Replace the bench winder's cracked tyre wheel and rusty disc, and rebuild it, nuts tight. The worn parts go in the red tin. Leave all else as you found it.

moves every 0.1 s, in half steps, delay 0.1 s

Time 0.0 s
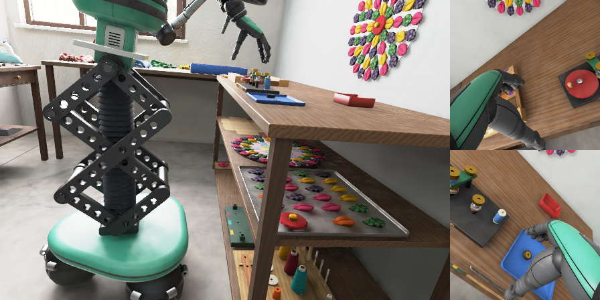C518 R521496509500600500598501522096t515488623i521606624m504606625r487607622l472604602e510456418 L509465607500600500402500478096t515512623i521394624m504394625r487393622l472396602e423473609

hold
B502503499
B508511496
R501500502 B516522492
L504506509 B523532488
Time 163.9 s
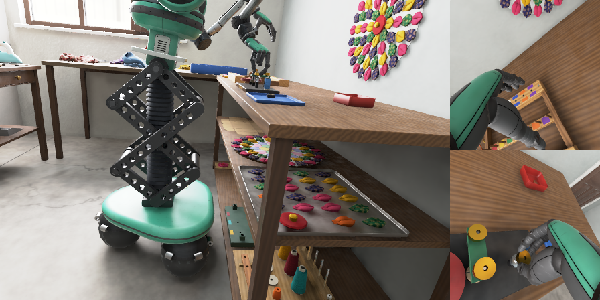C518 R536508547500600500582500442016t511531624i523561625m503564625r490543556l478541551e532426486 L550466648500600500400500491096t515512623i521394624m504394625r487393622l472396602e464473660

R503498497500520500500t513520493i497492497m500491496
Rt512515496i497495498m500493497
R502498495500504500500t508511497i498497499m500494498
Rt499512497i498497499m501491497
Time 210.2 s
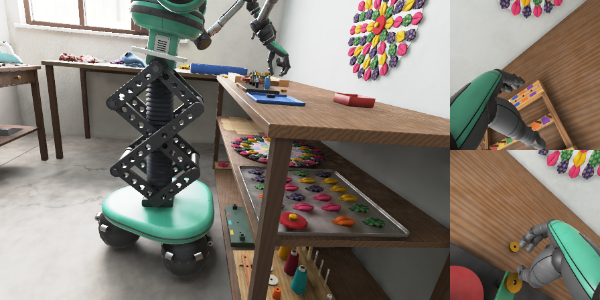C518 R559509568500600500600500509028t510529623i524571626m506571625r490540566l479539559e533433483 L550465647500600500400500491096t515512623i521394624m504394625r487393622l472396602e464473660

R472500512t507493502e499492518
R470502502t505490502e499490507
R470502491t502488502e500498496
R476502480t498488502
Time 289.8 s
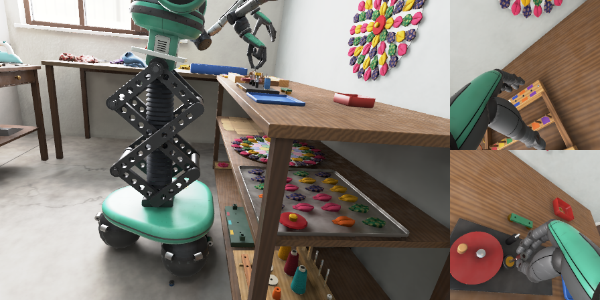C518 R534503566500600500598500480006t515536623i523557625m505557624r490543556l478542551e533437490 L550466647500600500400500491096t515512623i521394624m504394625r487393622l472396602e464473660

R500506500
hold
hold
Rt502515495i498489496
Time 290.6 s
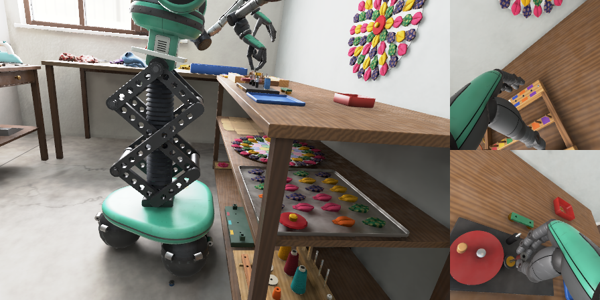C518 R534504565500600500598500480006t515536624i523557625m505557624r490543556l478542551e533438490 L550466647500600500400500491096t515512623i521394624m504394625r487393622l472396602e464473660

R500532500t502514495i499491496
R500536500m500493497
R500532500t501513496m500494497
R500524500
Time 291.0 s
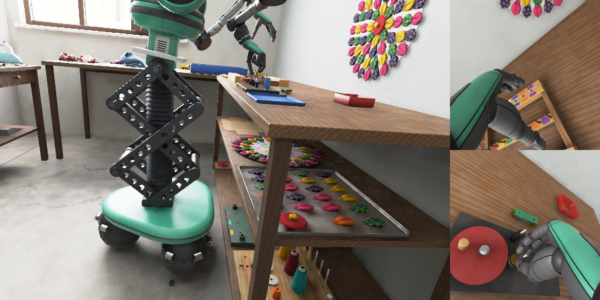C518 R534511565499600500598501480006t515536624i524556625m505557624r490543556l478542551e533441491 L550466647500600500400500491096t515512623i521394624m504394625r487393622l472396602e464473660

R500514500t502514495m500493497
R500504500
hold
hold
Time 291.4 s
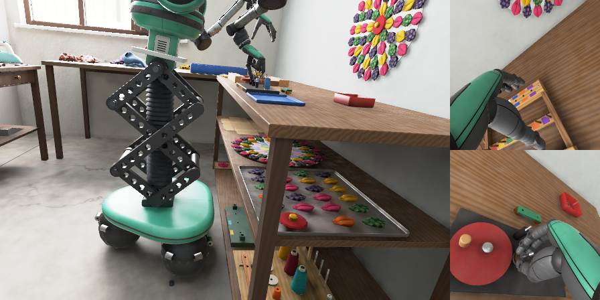C518 R534514565500600500598500480006t514536624i524556624m506557624r490543556l478542551e533443492 L550466647500600500400500491096t515512623i521394624m504394625r487393622l472396602e464473660

Rt501507498i499496499m500497499
Rt500499500i500499500m500499500
Ri500501500m500501500
Rt500499500i500502500m500502500
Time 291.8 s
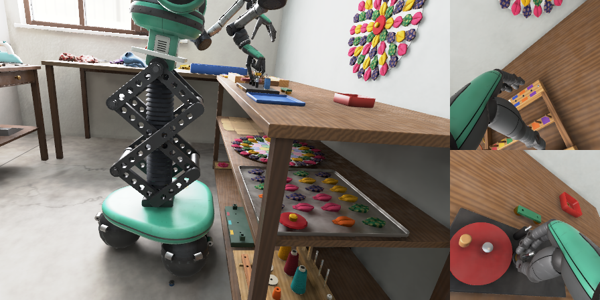C518 R534514565500600500598500480007t514535624i524557625m506557625r490543556l478542551e533443492 L550466647500600500400500491096t515512623i521394624m504394625r487393622l472396602e464473660

Rt500499500i500502500m500502500
Rt500498500i500503500m500503500
Rt501495500i500507500m500506500r500499504l500499503
hold
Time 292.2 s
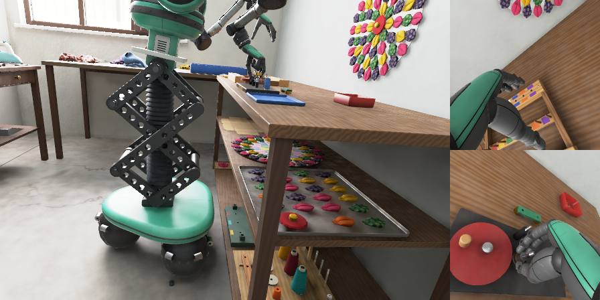C518 R534514566500600500598500480011t514533624i524559625m506560625r490543556l478542551e533443492 L550466647500600500400500491096t515512623i521394624m504394625r487393622l472396602e464473660

Rt501496500r500498507l501498506
Rl500499503
Rr499500503l500500503
Ri499500500r500500502l500500502
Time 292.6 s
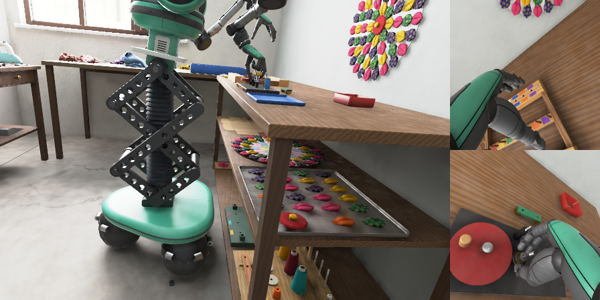C518 R534514566500600500598500480022t515528624i524565625m506565625r490541562l478540556e533443492 L550466647500600500400500491096t515512623i521394624m504394625r487393622l472396602e464473660

Rr500500502
Rr500499503
Rr500500502l501500501
R500492500m501501501r500500501
R500476500e500484500
R499464498l500499501e499476498
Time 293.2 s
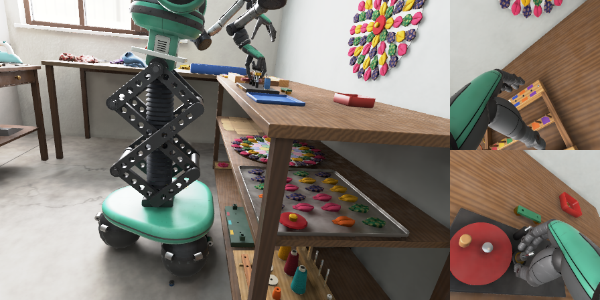C518 R534514566500600500598500480022t515528624i523565625m506565625r490541566l479540558e533443492 L550466647500600500400500491096t515512623i521394624m504394625r487393622l472396602e464473660

R497458499
R500454500
R500454500
R515458495500496500500t500494501i500507501m500506500
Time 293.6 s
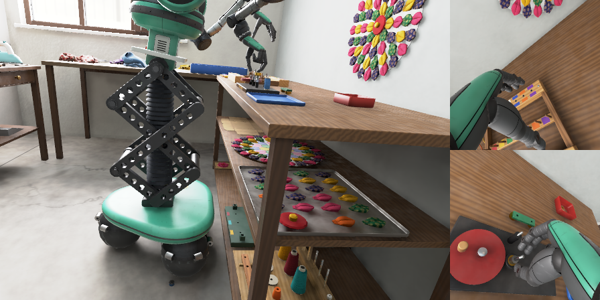C518 R534505565500600500598500480023t515528624i523565625m507566626r490541566l479539559e533438490 L550465647500600500400500491096t515512623i521394624m504394625r487393622l472396602e464473660

R543462488500488500500
R571476482500482500500t500494500i500506500
R590496476500482500500e498488444
R600516474500484500500e497496447
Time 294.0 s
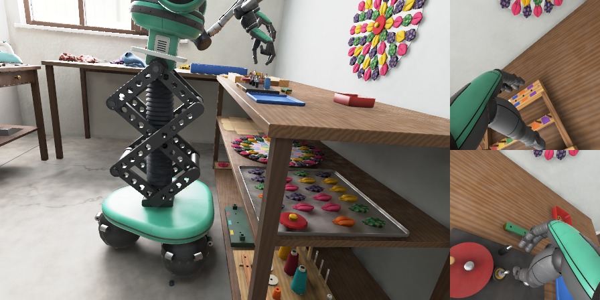C518 R543497563499600500599500488034t515522625i523572626m507572626r490541566l478539559e533434483 L550465647500600500400500491096t515512623i521394624m504394625r487393622l472396602e464473660

R600530474501486497500
R590548476501486497500
R576566480500486500500
R556570484500486500500
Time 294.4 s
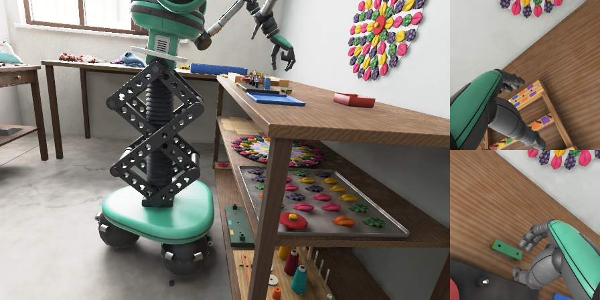C518 R563504558499600500600501499036t515521624i523573625m507572626r490541566l478539559e532436474 L550465647500600500400500491096t515512623i521394624m504394625r487393622l472396602e464473660

R529564492501490497500e500526496
R510546498501494497500
R501520502
R500504500
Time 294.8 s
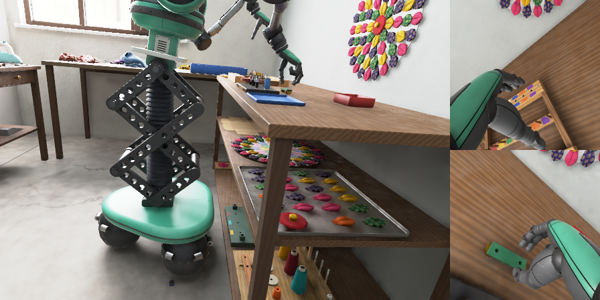C518 R571517556500600500600500507036t515521624i523573625m507572626r490541566l478539559e532442473 L550466647500600500400500491096t515512623i521394624m504394625r487393622l472396602e464473660

hold
hold
hold
R498506501500496500500
R498512501500492500500
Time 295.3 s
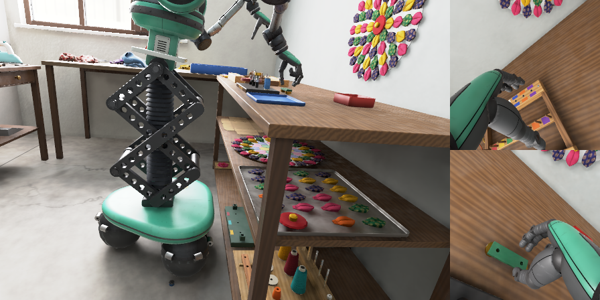C518 R572517556500600500600500507036t515521624i523573625m507572626r490541566l478539559e532443473 L550466647500600500400500491096t515512623i521394624m504394625r487393622l472396602e464473660

R498518501500494500500
R500520500
R500520500
R500518500
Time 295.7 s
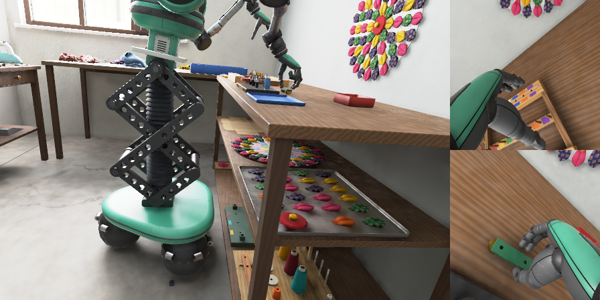C518 R571521556500600500599500511036t515521624i523573625m507572626r490541566l478539559e532445473 L550466647500600500400500491096t515512623i521394624m504394625r487393622l472396602e464473660

R500510500
hold
hold
Rt500505500i500495500m500494499
Ri500491500
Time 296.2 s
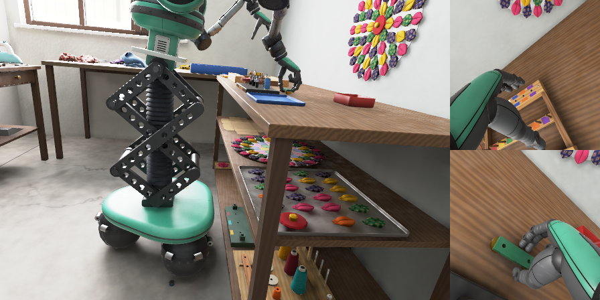C518 R571524556500600500599500511036t515521624i523573625m507572626r490541566l478539559e532446473 L550466647500600500400500491096t515512623i521394624m504394625r487393622l472396602e464473660

Rt500505500i500496500m500494500
Rt500504500i500496500m500495500
Rt500504500i500497500m500497500
Rt500499500i500501500m500499500
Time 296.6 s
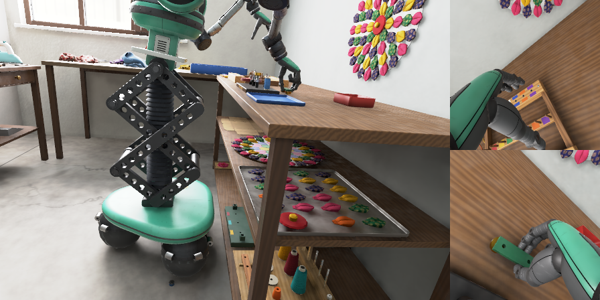C518 R571524556500600500599500511025t515526624i524566625m507566625r490541566l478539559e532446473 L550466647500600500400500491096t515512623i521394624m504394625r487393622l472396602e464473660

Rt500507498i500498499m499497498r500500499l500500499
Rt501515496i499494498m499493497r500500497l501500497
Rt502520494i499491497m499491496
Rr500500497l501501497
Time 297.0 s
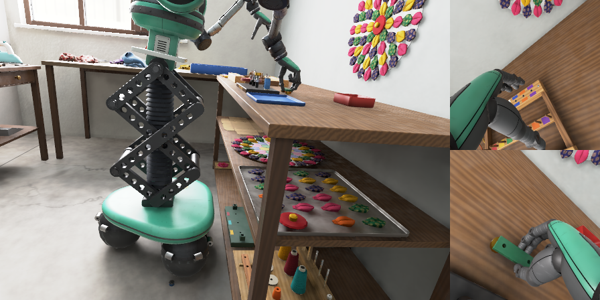C518 R571524556500600500599500511022t515528624i524565625m506564625r490541565l479539558e532446473 L550466647500600500400500491096t515512623i521394624m504394625r487393622l472396602e464473660

Ri499491498m500490497r500500497l501501498
Rl500501498
Rt501518495r500500497l500500498
Rl500500498
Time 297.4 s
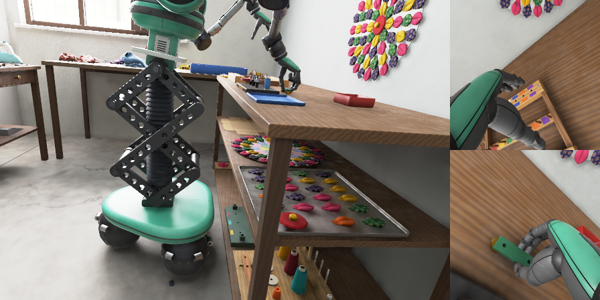C518 R571524556500600500599500511021t515528624i524565625m506564625r490540561l479540554e532446473 L550466647500600500400500491096t515512623i521394624m504394625r487393622l472396602e464473660

Rr500501497l500501498
R499494498
R499484498
R500478500r500501498l500501498
R498476501
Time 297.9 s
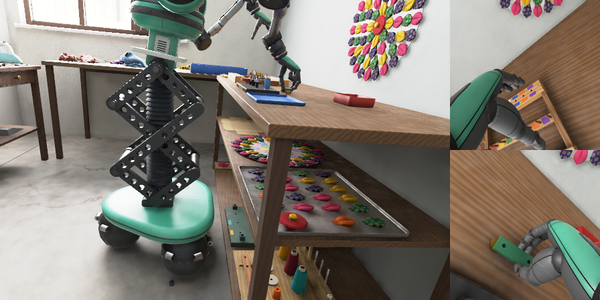C518 R571522556500600500599500511021t515528624i524564625m506564625r490541558l479541552e532445473 L550466647500600500400500491096t515512623i521394624m504394625r487393622l472396602e464473660

R496464502500512500500e501478508
R490446502500534500500r499501499e503472523
R472428510500560500500e505474548
R445418519501582502500e506478574
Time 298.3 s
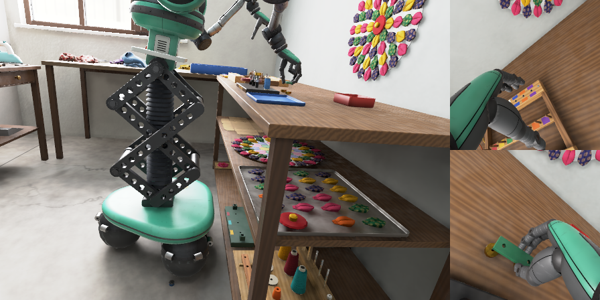C518 R571514556500600500600500499021t515528624i524564625m506564625r490542556l478542551e532441474 L550465647500600500400500491096t515512623i521394624m504394625r487393622l472396602e464473660

R420424526499598503500e502484595
R401444532499604503500e492472612
R399468533499604503500e483468612
R405488528496604502500e478488601
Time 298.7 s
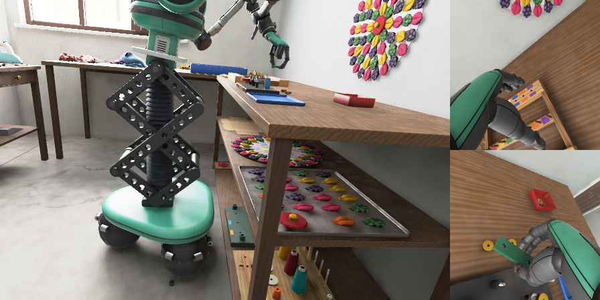C518 R555499561500600501577501436021t515528624i524564625m506564625r490543556l478542551e533436493 L550466647500600500400500491096t515512623i521394624m504394625r487393622l472396602e464473660

R430504519496586502500e481500572
R465508511499554503500e488502542
R488508503501530502500e495502518
R486510504499518503500e483454527
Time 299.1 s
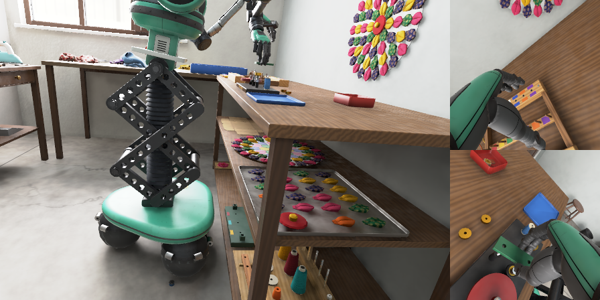C518 R541498566500600500526500403021t515528624i524564625m506564625r490543556l478542551e529434508 L550466648500600500400500491096t515512623i521394624m504394625r487393622l472396602e464473660

R491508504499518503500e462398543
R497502503500520500500e460414539 Le500498500
R498506501502516499500
R499514498e497500508
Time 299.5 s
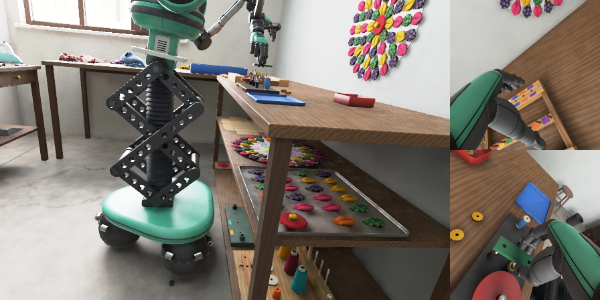C518 R539500566500600499511499401021t515528624i524564625m506564625r490543556l478542551e523420516 L550465647500600500400500491096t515512623i521394624m504394625r487393622l472396602e464473660

R501512497e497498503
hold
R498500501
hold
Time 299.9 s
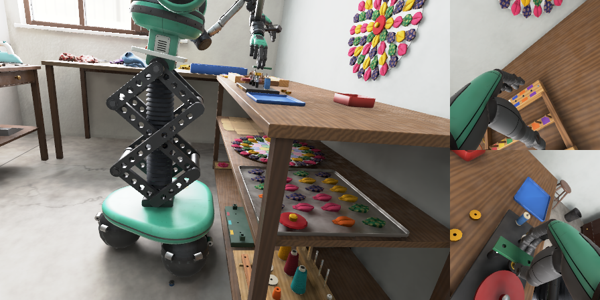C518 R539502566500600500508500400021t515528624i524564625m506564625r490543556l478542551e522420517 L550466647500600500400500491096t515512623i521394624m504394625r487393622l472396602e464473660

hold
R499500498500498500500
R498504494
R498504494500498500500
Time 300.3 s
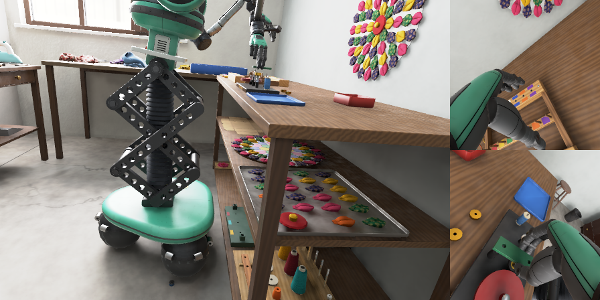C518 R539502566500600500509500400021t515528624i524564625m506564625r490543556l478542551e522420517 L550466647500600500400500491096t515512623i521394624m504394625r487393622l472396602e464473660

R498504496
R497504499
R497504497e497496503
R497504497e495492504
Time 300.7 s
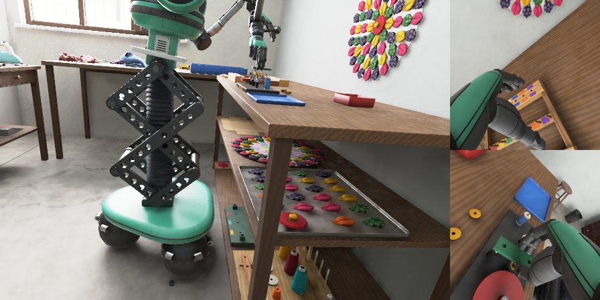C518 R539503565500600500510500400021t515528624i524564625m506564625r490543556l478542551e523420516 L550466647500600500400500491096t515512623i521394624m504394625r487393622l472396602e464473660

R499504498
R502502499
R500506500
hold
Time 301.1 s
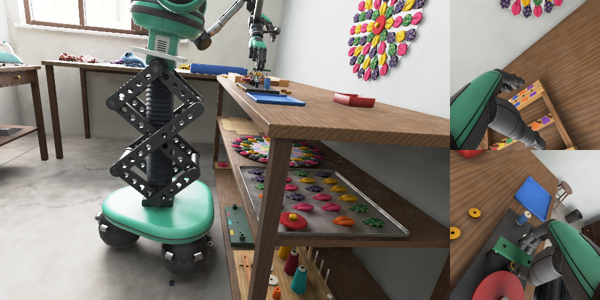C518 R538505565500600500510500400021t515528624i524564625m506564625r490543556l478542551e522419517 L550465647500600500400500491096t515512623i521394624m504394625r487393622l472396602e464473660

R500502500
hold
hold
R500502500
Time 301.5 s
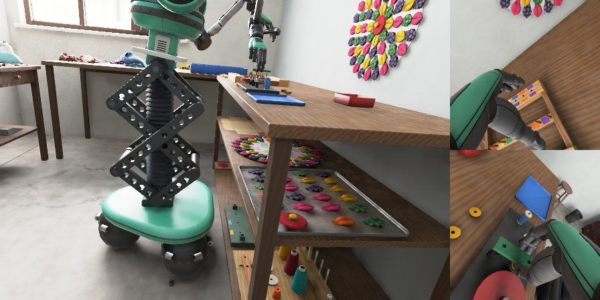C518 R538505565500600500510500400021t515528624i524564625m506564625r490543556l478542551e522420517 L550466647500600500400500491096t515512623i521394624m504394625r487393622l472396602e464473660

R500506500
R500506500
R499506498
R499506498
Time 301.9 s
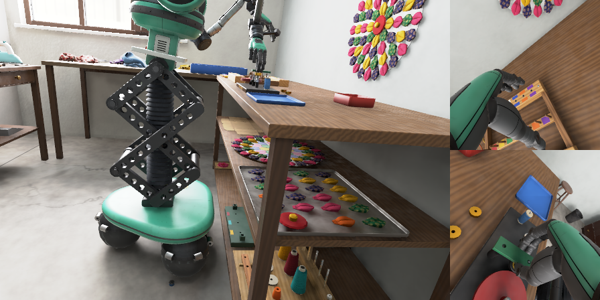C518 R539506565500600500510500400021t515528624i524564625m506564625r490543556l478542551e522421517 L550466647500600500400500491096t515512623i521394624m504394625r487393622l472396602e464473660

R500506500
R500506500
R500506500
hold
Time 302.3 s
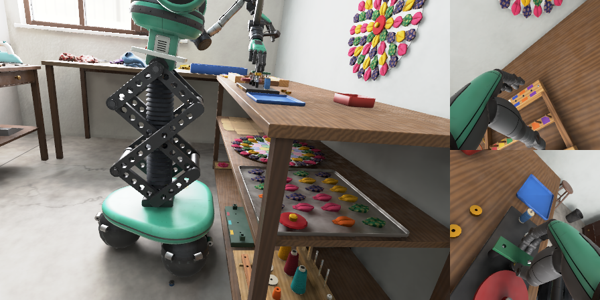C518 R539508565500600500510500400021t515528624i524564625m506564625r490543556l478542551e523422517 L550466647500600500400500491096t515512623i521394624m504394625r487393622l472396602e464473660

hold
hold
R499504498
R499510498
R500512500e497502508
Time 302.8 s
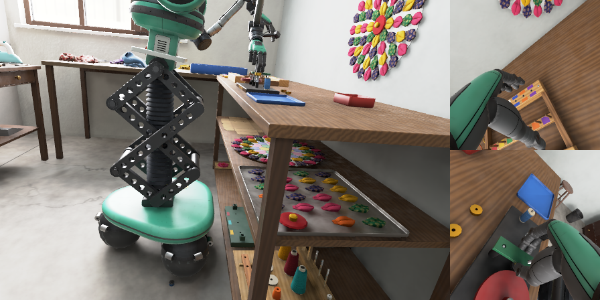C518 R539509565500600500510500400021t515528624i524564625m506564625r490543556l478542551e523422518 L550466647500600500400500491096t515512623i521394624m504394625r487393622l472396602e464473660

R500512500
R500508500
R499504498
hold
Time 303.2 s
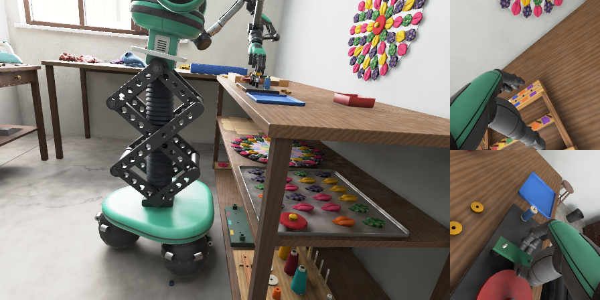C518 R539511565500600500510500401021t515528624i524564625m506564625r490543556l478542551e522423519 L550466647500600500400500491096t515512623i521394624m504394625r487393622l472396602e464473660

R500500500
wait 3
R500498500t501514496i499493498m500493497
Rt500505499i500498499m500498499
Rt500499500i500501500m500501500
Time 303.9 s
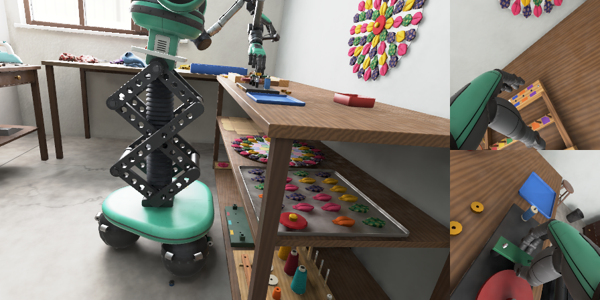C518 R539511565500600500510500400021t515528624i524564625m507564625r490543556l478542551e522423519 L550466647500600500400500491096t515512623i521394624m504394625r487393622l472396602e464473660

Rt500499500i500501500m500501500
Rt500498500i500502500m500502500
Rt500498500i500503500m500502500
Rt500495500i500506500m500507500r500499501l500499501
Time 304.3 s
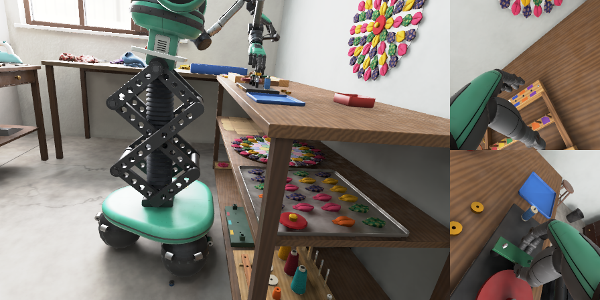C518 R539511565500600500510500400025t515526624i524566625m507566626r490543556l478542551e522423519 L550466647500600500400500491096t515512623i521394624m504394625r487393622l472396602e464473660

Rr500497503
Rm500504500r500498506l500499504
Rr500500505l501497505
Rr500500504l501499506
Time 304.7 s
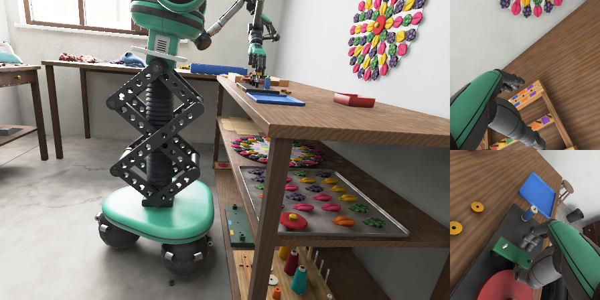C518 R539511565500600500510500400036t515521624i524572625m507572626r490540559l478541552e522423519 L550466647500600500400500491096t515512623i521394624m504394625r487393622l472396602e464473660

hold
Rr500500502l500501503
Rr500500502l500500502
Rr500500502
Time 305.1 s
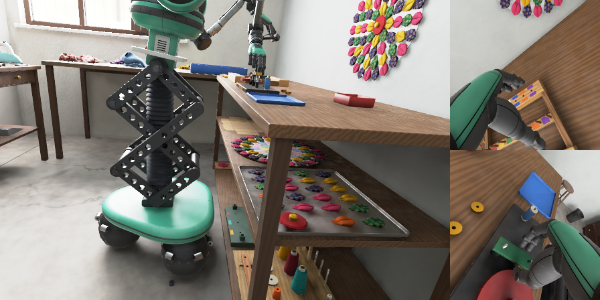C518 R539511565500600500510500400036t515521624i524572625m507572626r490540564l478540559e522423519 L550466647500600500400500491096t515512623i521394624m504394625r487393622l472396602e464473660

Rr500500502 L495502498
L473512494495508498500
L450524489491516495500
L424536485491524495500
L408544483491528495500e423570459
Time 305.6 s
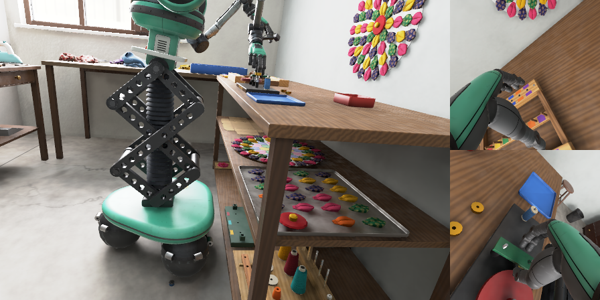C518 R539511565500600500510500400036t515521624i524572625m507572626r490540566l478539559e522423519 L544468646502600497400502497096t515512623i521394624m504394625r487393622l472396602e459479658

L401548482491530493500e406560454
L398548481491532493500e400552445
L397548479491532493500e399540437
L399550478491532493500e405536428
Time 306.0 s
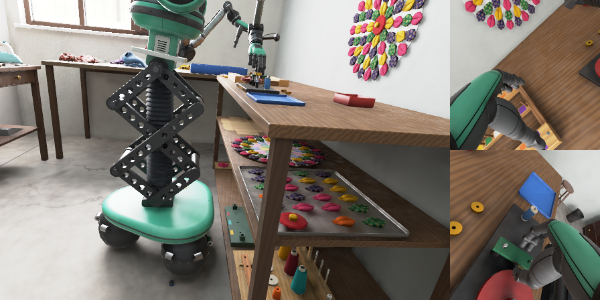C518 R539511565500600500510500400036t515521624i524572625m507572626r490540566l478539559e522423519 L524478642506599489402508518096t515512623i521394624m504394625r487393622l472396602e440493647

L402552479492534492500e406524423
L402552479493536490500e402506425
L400552480493538488500e405490426
L402554479493540488500e407476431
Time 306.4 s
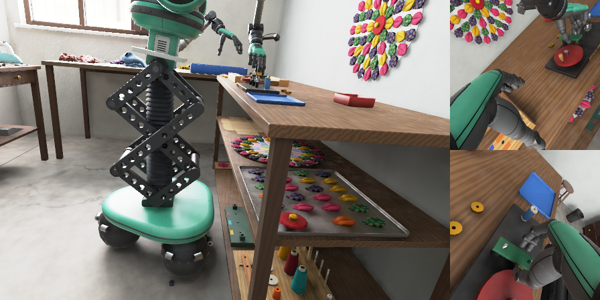C518 R539511565500600500510500400036t515521624i524572625m507572626r490540566l478539559e522423519 L502490638510598482410517541096t515512623i521394624m504394625r487393622l472396602e419498630

L404558480494544487500e410456443
L407562481495550485500e419444459
L419564485498562479500e440442487
L436570488499566477500e468460507
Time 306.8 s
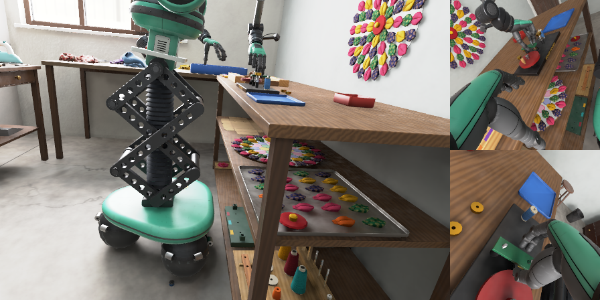C518 R539511565500600500510500400036t515521624i524572625m507572626r490540566l478539559e522423519 L481502634513596475430527566096t515512623i521394624m504394625r487393622l472396602e399490617

R500500500 L465580494500544485500e491488504
L488588497
L499590498500504500500
L499590498
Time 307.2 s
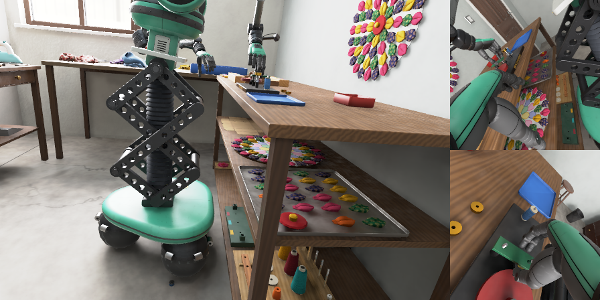C518 R538511565500600500510500400036t515521624i524572625m507572626r490540566l478539559e522423519 L473519632515594470458534584096t515512623i521394624m504394625r487393622l472396602e395486616

L500588500500500500500
L500584500
L499570498
L499550498
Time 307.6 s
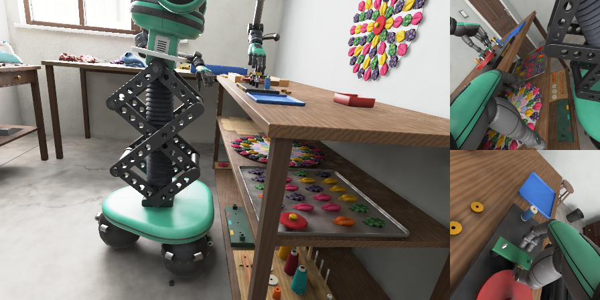C518 R538511565500600500510500400036t515521624i524572625m507572626r490540566l478539559e522423519 L473539632515594469459535584096t515512623i521394624m504394625r487393622l472396602e398490615

L500526500
L500508500
hold
hold
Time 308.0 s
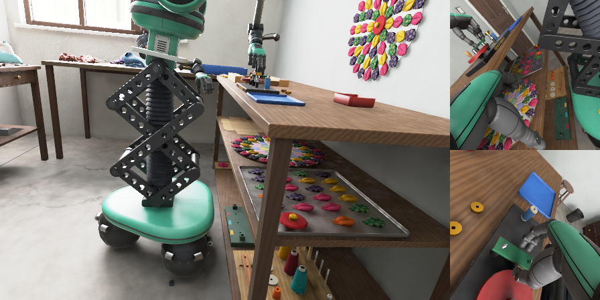C518 R538511565500600500510500400036t515521624i524572625m507572626r490540566l478539559e522423519 L473546632515594469458534584096t515512623i521394624m504394625r487393622l472396602e400492615

hold
hold
R500480500
R500460500
R500450500
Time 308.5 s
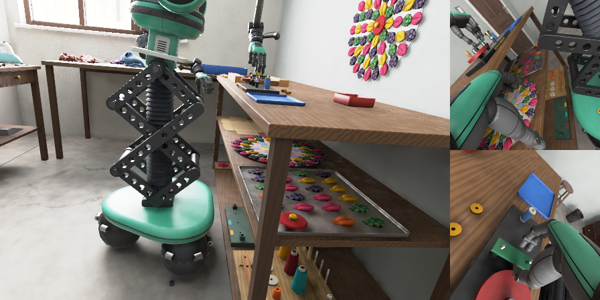C518 R539509565500600500510500400036t515521624i524572625m507572626r490540566l478539559e522422518 L473546632515594469458534584096t515512623i521394624m504394625r487393622l472396602e400492614

R500448496500492500500e506486480
R515454480500464500500e523496447
R532464458500434500500e536506412
R539468424499420498500e533492379
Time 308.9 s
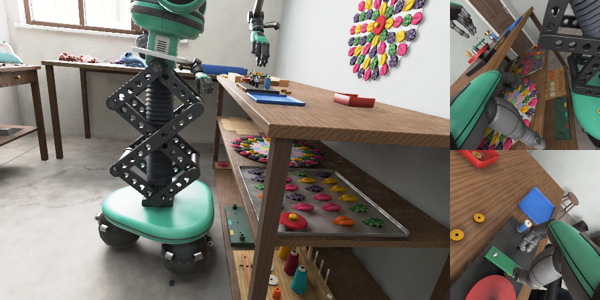C518 R541498562500600500528500404036t515521624i524572625m507572626r490540566l478539559e524419512 L472546632515594469458534584096t515512623i521394624m504394625r487393622l472396602e400492614

R536470397499418498500e514466352
R531472384501426497500e493458344
R523478381499432498500e475468336
R519480378497436499500e454478328
